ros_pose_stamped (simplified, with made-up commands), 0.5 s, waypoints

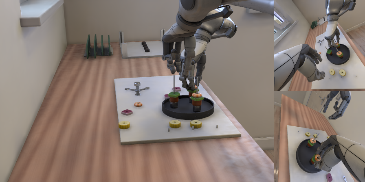R 555 -81 86, 1 0 -100, 71 70 0, 24, tips 15 29 134, 26 68 135, 7 71 135, -11 47 60. L 632 97 189, 0 0 -100, -35 94 1, 37, tips 14 -24 134, 26 -78 135, 7 -77 135, -11 -44 71. Base. Camera 824 1085 473, -7 -94 -32, -100 8 -3
right_pose: {position: {x: 0.5549, y: -0.0807, z: 0.0859}, orientation: {x: 0.386, y: 0.923, z: 0.000, w: 0.003}}
right_gripper: {position: 0.0238}
right_thumb: {thumb_x: 0.0151, thumb_y: 0.0295, thumb_z: 0.1341}
right_index: {index_x: 0.0258, index_y: 0.0683, index_z: 0.1352}
right_middle: {middle_x: 0.0067, middle_y: 0.0707, middle_z: 0.1346}
right_ring: {ring_x: -0.0107, ring_y: 0.0467, ring_z: 0.0603}
left_pose: {position: {x: 0.6317, y: 0.0965, z: 0.1894}, orientation: {x: 0.176, y: -0.984, z: -0.003, w: 0.002}}
left_gripper: {position: 0.0369}
left_thumb: {thumb_x: 0.0143, thumb_y: -0.0245, thumb_z: 0.1341}
left_index: {index_x: 0.0256, index_y: -0.0780, index_z: 0.1353}
left_middle: {middle_x: 0.0067, middle_y: -0.0773, middle_z: 0.1355}
left_ring: {ring_x: -0.0106, ring_y: -0.0436, ring_z: 0.0713}
base: {forward: 0.0000, left: 0.0000, turn_left: 0.000}

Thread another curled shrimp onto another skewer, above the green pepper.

right_pose: {position: {x: 0.5552, y: -0.0833, z: 0.1193}, orientation: {x: 0.382, y: 0.924, z: -0.001, w: 0.002}}
right_gripper: {position: 0.0349}
right_thumb: {thumb_x: 0.0147, thumb_y: 0.0247, thumb_z: 0.1342}
right_index: {index_x: 0.0258, index_y: 0.0761, index_z: 0.1353}
right_middle: {middle_x: 0.0067, middle_y: 0.0774, middle_z: 0.1347}
right_ring: {ring_x: -0.0107, ring_y: 0.0450, ring_z: 0.0662}
left_pose: {position: {x: 0.6463, y: 0.0694, z: 0.1732}, orientation: {x: 0.176, y: -0.984, z: -0.002, w: 0.002}}
left_gripper: {position: 0.0356}
left_thumb: {thumb_x: 0.0146, thumb_y: -0.0247, thumb_z: 0.1340}
left_index: {index_x: 0.0255, index_y: -0.0769, index_z: 0.1353}
left_middle: {middle_x: 0.0068, middle_y: -0.0765, middle_z: 0.1355}
left_ring: {ring_x: -0.0106, ring_y: -0.0436, ring_z: 0.0714}
base: {forward: -0.0001, left: -0.0001, turn_left: 0.000}
